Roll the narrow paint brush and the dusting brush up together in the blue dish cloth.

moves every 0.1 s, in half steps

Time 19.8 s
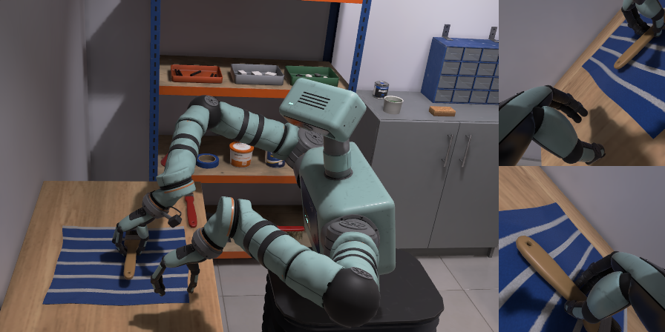C526 R449703544500600500401500489017t513524604i517554605m503554605e484643620 L480690498498600500599502512043t513489605i518433606m504433605e554646445

R502514501
R503510503
hold
R500500503t499507498i500496499m500497499
R500498503t500502500i500498500m500499500
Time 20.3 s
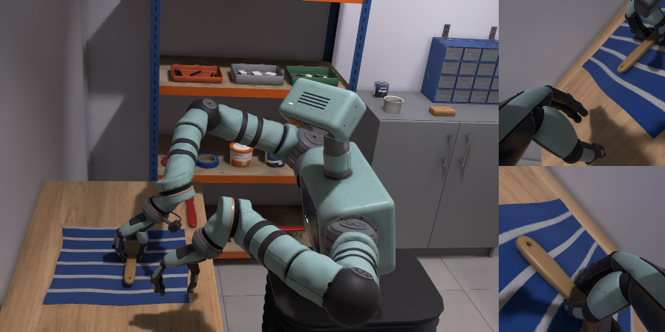C526 R449706544500600500401500489017t512524604i517554605m503554605e484645620 L480690498498600500599502512043t513489605i518433606m504433605e554646445

Rt500499500i500501500m500501500
Rt500499500i500501500m500501500
Rt500498500i500502500m500502500
Rt500498500i500503500m500503500
Rt500495500i500506500m500507500
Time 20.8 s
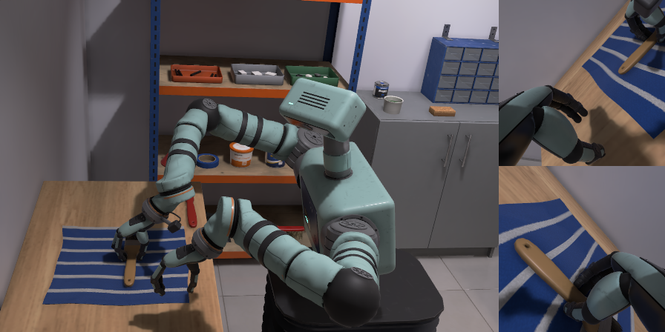C526 R449706544500600500401500489022t512521604i517557605m503556605e484645620 L480690498498600500599502512043t513489605i518433606m504433605e554646445

Rt500490500i500510500m500511500
hold
R503496503
hold
Ri500501500
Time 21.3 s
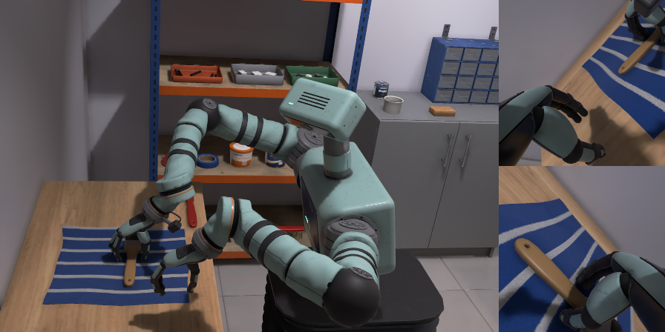C526 R449706544500600500401500489042t512512604i518566605m503567606e484644620 L480690498498600500599502512043t513489605i518433606m504433605e554646445

R502494501
R502492501
R503484503
R504472508t501503500i500497500m500497500
R512454529498498499500i500498500m500498500
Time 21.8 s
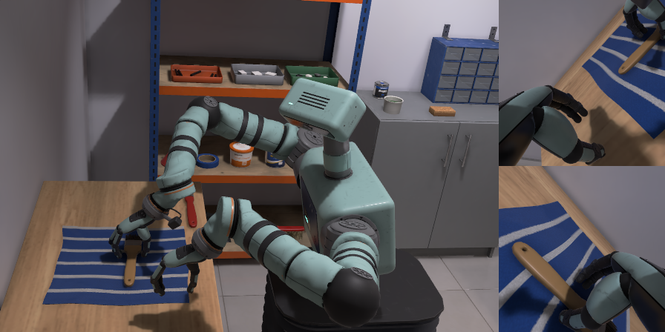C526 R449703545500600500401500489042t512512604i518566605m503567606e484643620 L480690498498600500599502512043t513489605i518433606m504433605e554646445

R523440553500498497500t501508499i500496499m500497499
R532446574t500501500i500499500m500499500
R536458585501498496500t500504500i500497500m500498500
R539470590t500499500i500500501
R539476590501498496500
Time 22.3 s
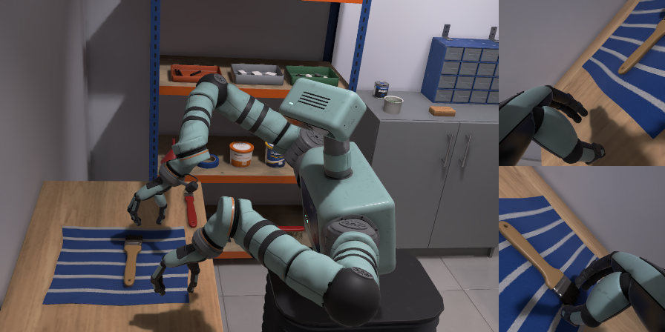C526 R458691564502600500401502487033t513517604i517563605m503564605e489633641 L480690498498600500599502512043t513489605i518433606m504433605e554646445

R538482592
R539486593501498496500
R541490594502498494500
R539494593
R539502593503500497500
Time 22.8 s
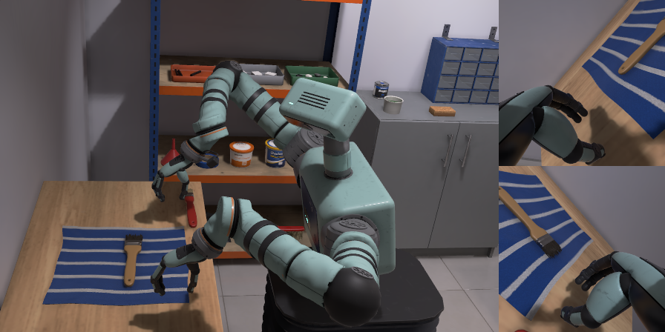C526 R468688589505600500401505485035t513516604i517563606m503563605e499632666 L480690498498600500599502512043t513489605i518433606m504433605e555646445

R539508590502498494500
R535516579
R529526566
R519530542503500497500
R509526521
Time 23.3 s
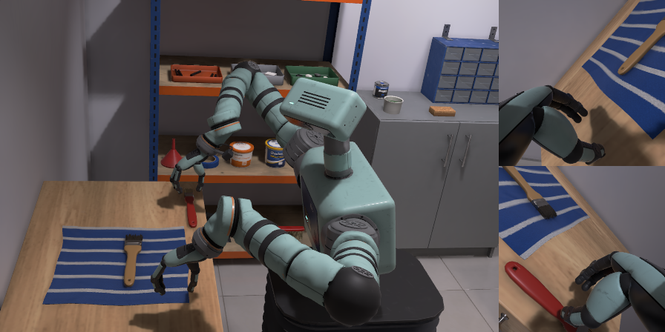C526 R477694608507600501402507484035t513516604i517563606m503563605e511637684 L480690498498600500599502512043t513489605i518433606m504433605e554647445

R505514507
R503502503
hold
hold
R503514503
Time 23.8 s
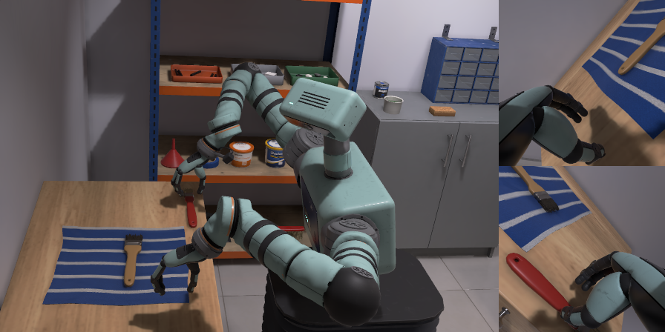C526 R477697609508600501402508484035t513516604i517563606m503563605e512638685 L480690498498600500599502512043t513489605i518433606m504433605e554646445

R503532503
R504538501
R503536500
R502526501
R503514503
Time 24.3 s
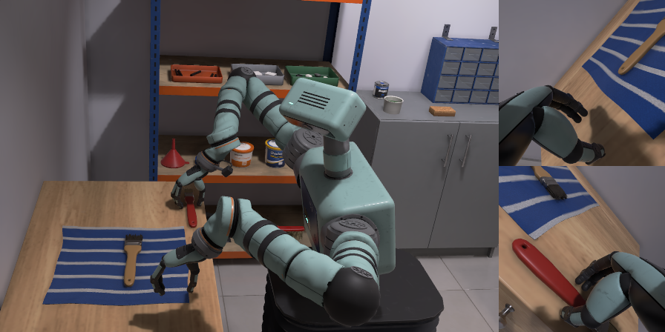C526 R477706609508600501402508484035t513516604i517563606m503563605e509642684 L479690498498600500599502512043t513489605i518433606m504433605e554647445

R504504501
hold
hold
Rt500502501i500496500m500497500
Rt500508501i500490500m500491500
Rt500511500i500487500m500488500
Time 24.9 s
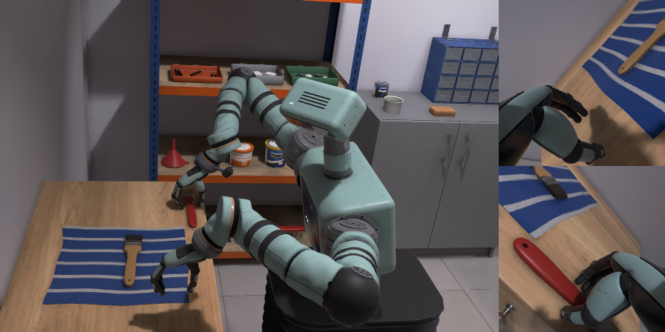C526 R478706609508600501402508484030t513518605i517561606m503560605e508642684 L480690498498600500599502512043t513489605i518433606m504433605e554646445

Rt500507500i500492500m500494500
Rt500506498i500495498m500498499
Rt500509497i500494497m500498498
Rt501512496i500493497m500497498
R502490501t501511497
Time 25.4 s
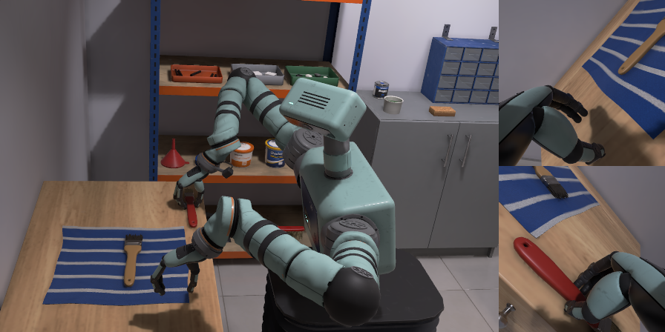C526 R478707609508600501402508484017t513524604i517554605m503554605e508642684 L480690498498600500599502512043t513489605i518433606m504433605e554647445

R500480500
R501466496
R499458492
R497462487
R494468485
